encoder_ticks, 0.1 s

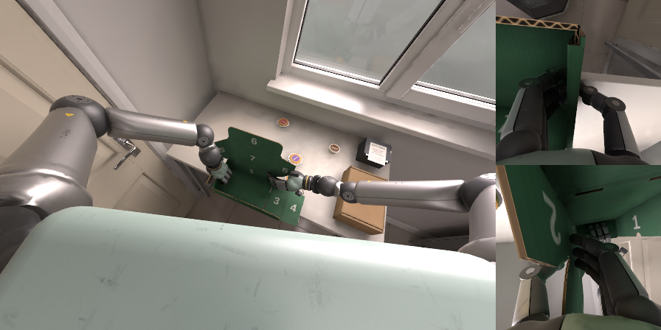R joints 62 50 -125 101 18 14 -32, 438 -58 77, 25 88 -41, -95 31 9, 1, tips 0 -20 143, 23 -4 144, 0 -2 144, -23 -1 144. L joints 74 37 -113 105 -59 -25 48, 436 177 25, 9 0 -100, 29 96 2, 3, tips 0 3 141, 23 -18 145, 0 -18 145, -23 -18 145. Torso joints 895. Base. Head 7 61. Camera 118 8 753, 48 6 -88, 12 -99 0
2757,2619,628,3196,2255,2208,1685,1,0,-20,143,23,-4,144,0,-2,144,-23,-1,144,2892,2473,763,3246,1381,1765,2589,3,0,3,141,23,-18,145,0,-18,145,-23,-18,145,895,0,0,2048,2124,2743

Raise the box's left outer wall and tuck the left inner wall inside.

2756,2617,628,3194,2253,2209,1689,1,0,-20,142,23,-2,144,0,-1,144,-23,-2,143,2887,2465,761,3238,1384,1762,2590,0,0,-18,127,23,-8,142,0,-7,141,-23,-7,141,894,0,0,2048,2124,2743
